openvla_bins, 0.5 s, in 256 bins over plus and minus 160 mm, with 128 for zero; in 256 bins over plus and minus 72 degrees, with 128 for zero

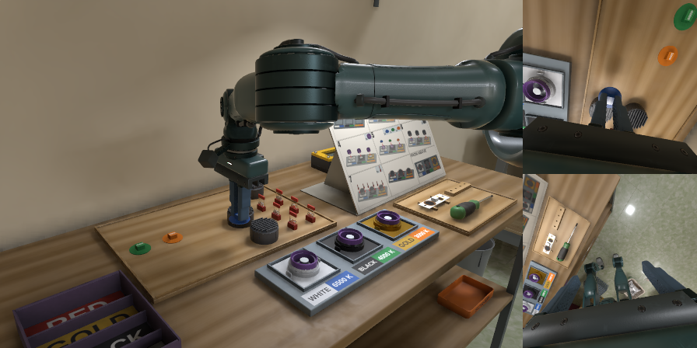R 712 -171 831, -2 93 37, 100 4 -7, 110. L -42 74 801, -3 93 37, -63 -31 72, 12. Base. Camera 447, 1 -93 -37

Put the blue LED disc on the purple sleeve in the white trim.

128 128 128 128 128 128 255 198 151 78 128 127 128 19 128 128 128
